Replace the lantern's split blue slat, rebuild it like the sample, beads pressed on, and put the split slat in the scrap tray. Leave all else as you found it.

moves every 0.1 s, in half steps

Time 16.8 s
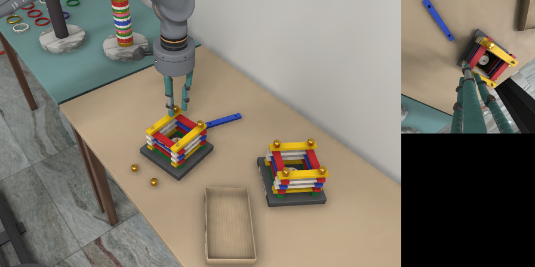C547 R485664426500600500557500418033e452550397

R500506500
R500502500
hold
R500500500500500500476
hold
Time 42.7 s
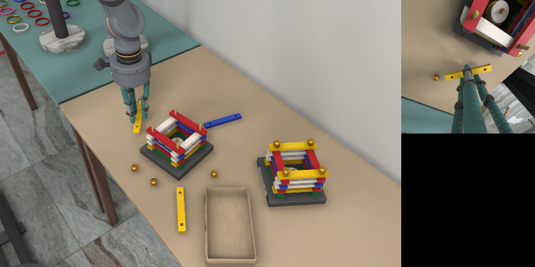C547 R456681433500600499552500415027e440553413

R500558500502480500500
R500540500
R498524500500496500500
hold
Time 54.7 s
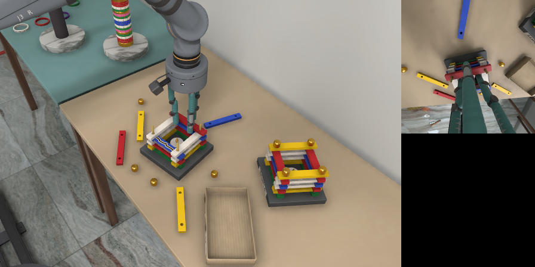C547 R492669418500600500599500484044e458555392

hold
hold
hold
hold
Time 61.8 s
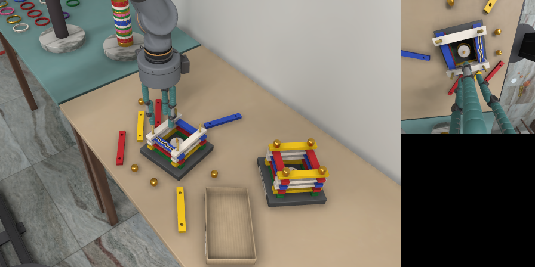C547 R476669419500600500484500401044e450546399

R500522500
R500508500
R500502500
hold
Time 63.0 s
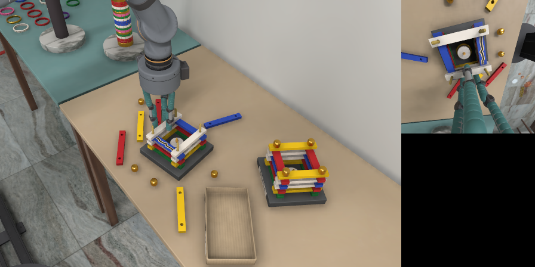C547 R476672419500600500484500401027e451548399

R500498500
R500486500
R500474500
R500462500
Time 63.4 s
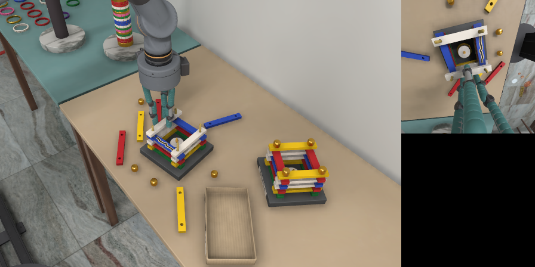C547 R476668419500600500484500401027e450546399

R498458498
R498460500
R500470500
R500482500
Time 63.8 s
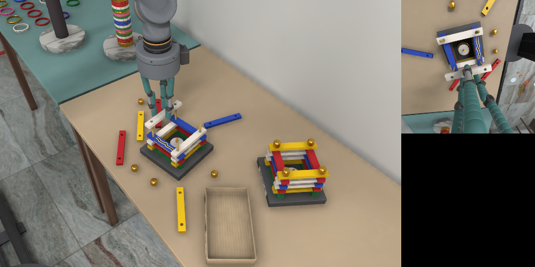C547 R476660419500600500484500401027e448539397

hold
hold
hold
R484500505500496500500
R465500509500490500500
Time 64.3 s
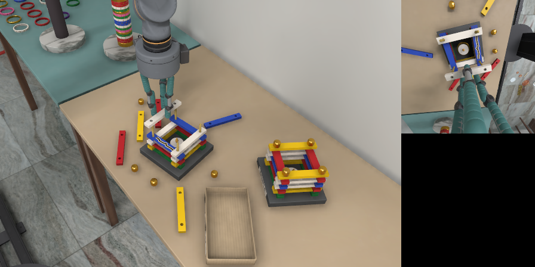C547 R475660419500600500485500401027e447538397

R437500517500480500500
R414502523500472500500
R400506526500468500500
R398510527498466500500
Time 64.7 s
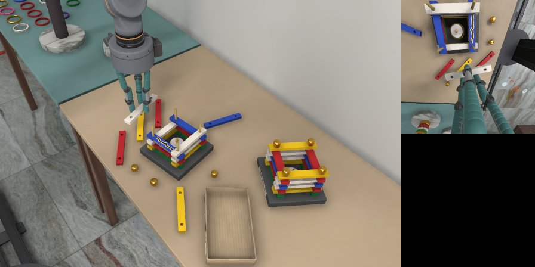C547 R458660423501600501504501400027e438534403

R406518526498464502500
R416526523500462502500
R425538520500462502500
R433550518500464500500
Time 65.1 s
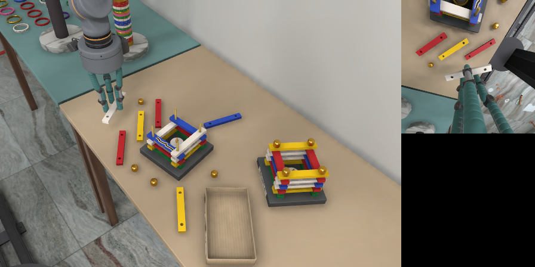C547 R439666428500600500532500405027e429536414

R443568517500464500500
R455582512502466500500
R474580506502472500500
R490566501502482500500
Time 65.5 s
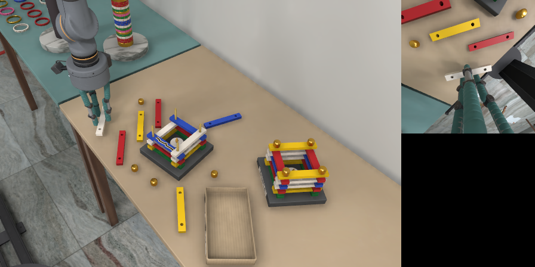C547 R429682431500600500554500416027e425550424

R498544498500492500500
R500524500
R502510502
hold
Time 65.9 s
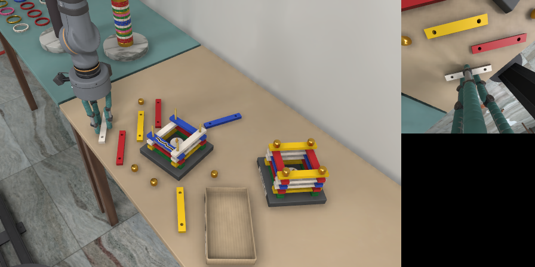C547 R429689431500600500557500418027e426557425

R500500500
hold
hold
R500500500500500500516
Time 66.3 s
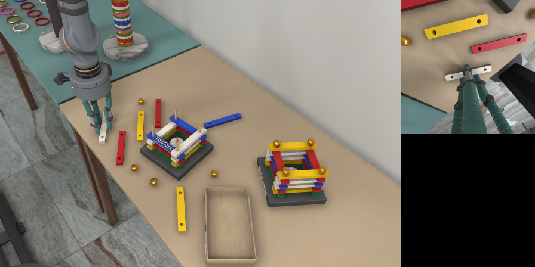C547 R429689431500600500557500418027e426556425

hold
hold
hold
R500498500
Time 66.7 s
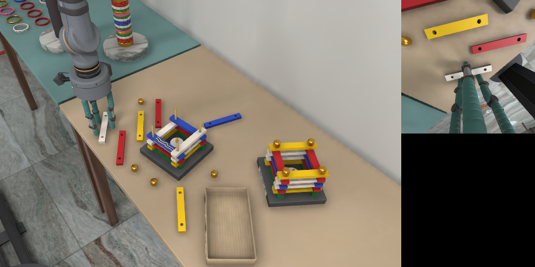C547 R429689431500600500557500418044e426556425

R500484500
R502466498500504500500
R508438495500512500500
R515416493500522500500
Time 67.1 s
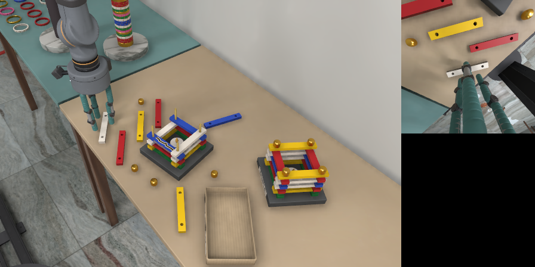C547 R429681431500600500554500416044e425549423

R535408485500528500500
R552414478500530500500
R572430470498534502500
R585448463498534502500
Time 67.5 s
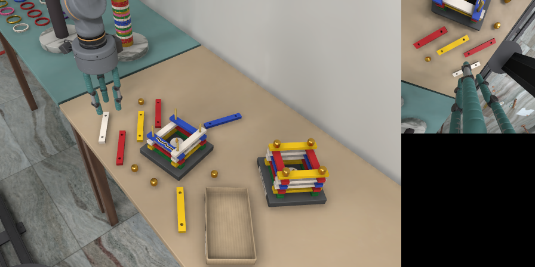C547 R440663426500600500534500406044e429533411

R597464460500532500500
R601478457500532500500
R601488457500528500500
R599496458498526500500
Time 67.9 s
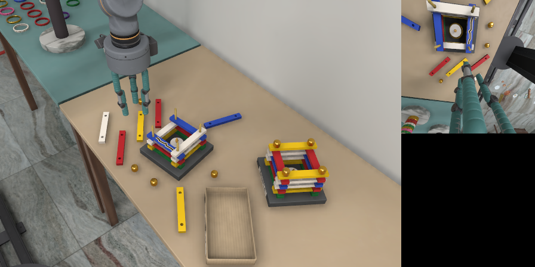C547 R461657417499600501511501401044e441532398

R601500459500524498500
R601500459500524498500
R601500457500524498500
R593502460500522498500
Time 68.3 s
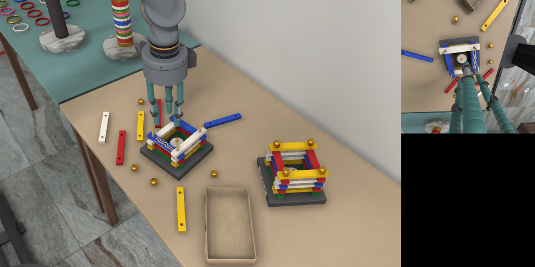C547 R483657408500600500492500400043e452537389

R568508472500516498500
R539512485500510498500
R516512495
R504508500
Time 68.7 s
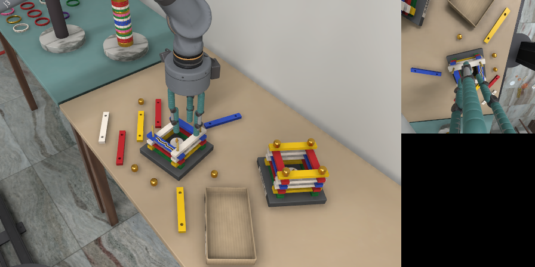C547 R494659404500600500484500401044e458543385

hold
R500500500500500500500
R500500500
hold
R500502500
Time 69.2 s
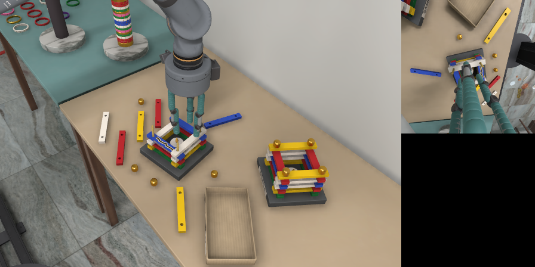C547 R494660404500600500484500401044e458543385

R500514502
R500530502
R500544502
R500550500
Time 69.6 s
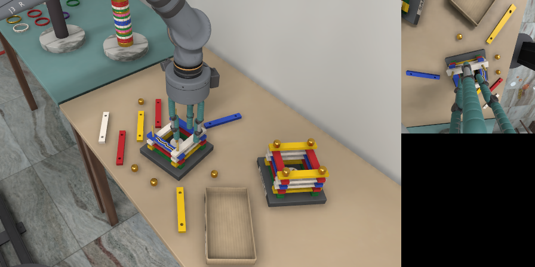C547 R494667404500600500484500401044e459548386

R500540500
R500522500
R500508500
hold
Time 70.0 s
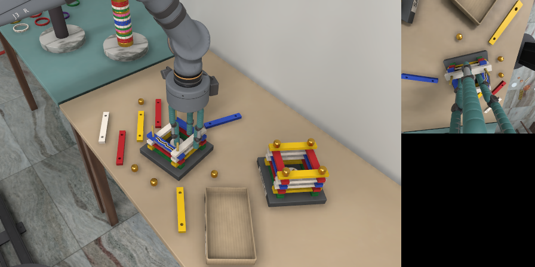C547 R494672404500600500484500401043e461552387

hold
R500500500500502500475
hold
hold
hold
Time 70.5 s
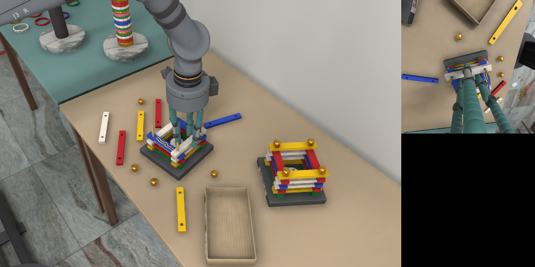C547 R494672404500600500483500401032e461552387

hold
hold
hold
hold
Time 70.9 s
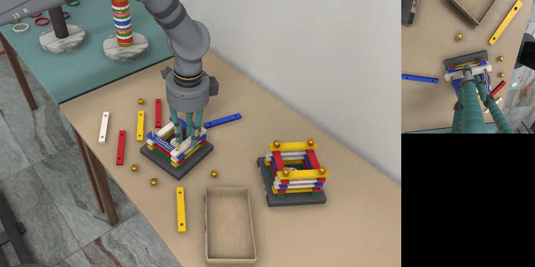C547 R494672404500600500483500401028e461552387

R500498500
R500486500
R500474500
R500462498
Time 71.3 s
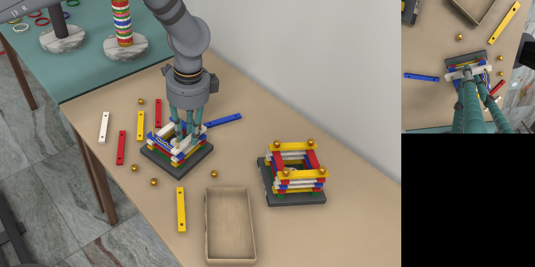C547 R494669405500600500483500401027e460550386

R500456498
R500460500
R500470500
R500484500
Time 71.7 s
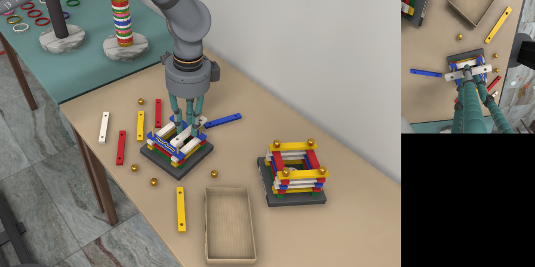C547 R494660404500600500483500401027e458544385

R500494500
hold
hold
R487500511500496500500
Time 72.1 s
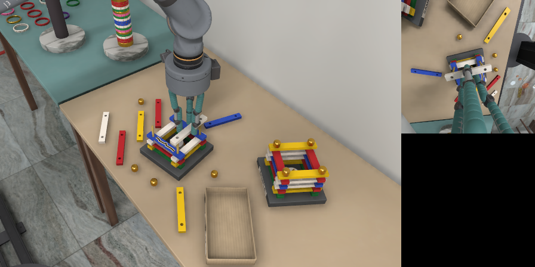C547 R494660404500600500483500401027e458543385

R472500522502490500500
R447500543500482500500
R427500558500478500500
R415500567498476500500
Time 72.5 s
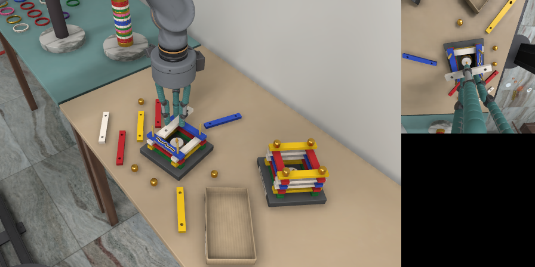C547 R483660413500600501495501400027e452540392

R413502567498474500500
R413502567500472500500
R411506568502472502500
R414512569500468502500
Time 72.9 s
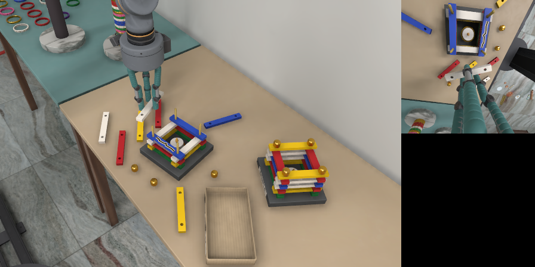C547 R464660428500600500516500401027e440538404

R417522567500466502500
R423538561500466500500
R430552554502466500500
R446572545502466500500
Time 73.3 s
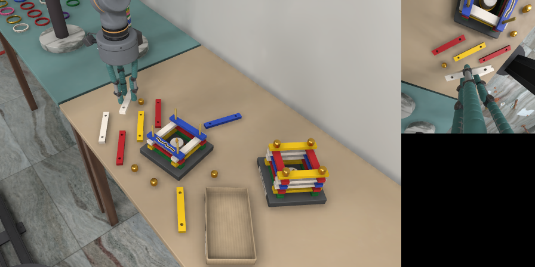C547 R447668441500600500541500409027e430543417

R461586533502470500500
R477582518502476500500
R491568509502484500500
R500544502
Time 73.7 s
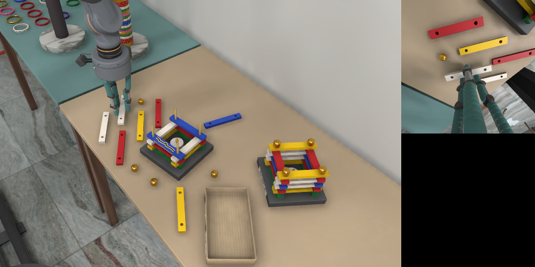C547 R441686446500600500557500418027e428558424

R502524500
R502510500500500500500
hold
hold
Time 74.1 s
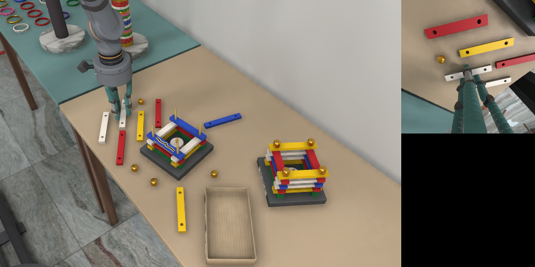C547 R441689446500600500558500418027e429561425

hold
R500500498500500500516
hold
hold
hold
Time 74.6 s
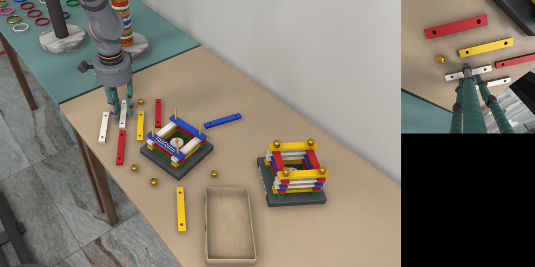C547 R441689446500600500558500418041e429561425

hold
hold
R500490500
R500476500500498500500
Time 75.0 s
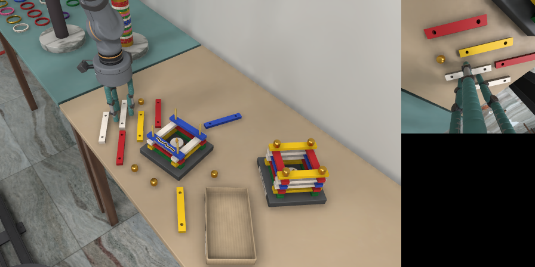C547 R441688446500600500558500418043e429561424

R502452498500490500500
R507424491500480500500
R518408478500472500500
R531410459498466500500
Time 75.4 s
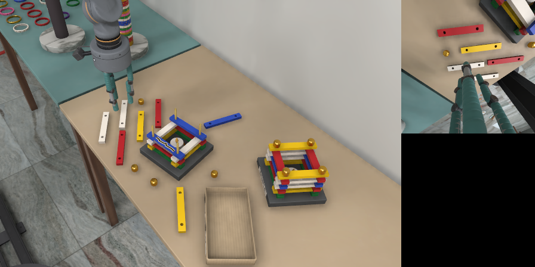C547 R442676444500600501566500425044e428547420

R544424446498464500500
R551442438498464500500
R558460429498464500500
R564474422498464500500
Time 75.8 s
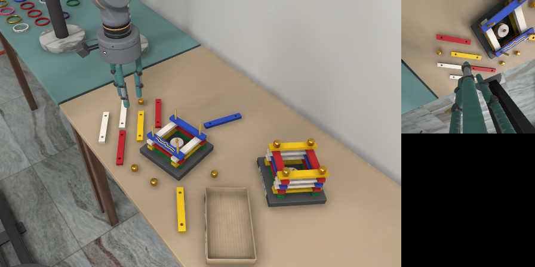C547 R454660430501600501586500448044e435535406

R569484416498466502500
R571492416500468500500
R571496416500470500500
R567500416498472500500
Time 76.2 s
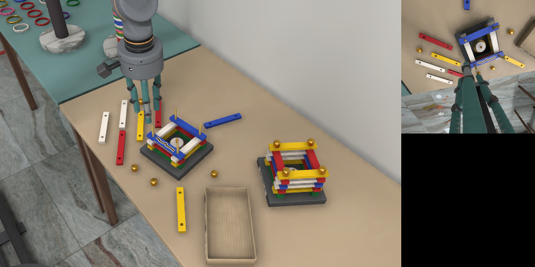C547 R469657412500600501596500471044e446533392

R558504429498476500500
R538512455500484498500
R520514476500492498500
R505510492
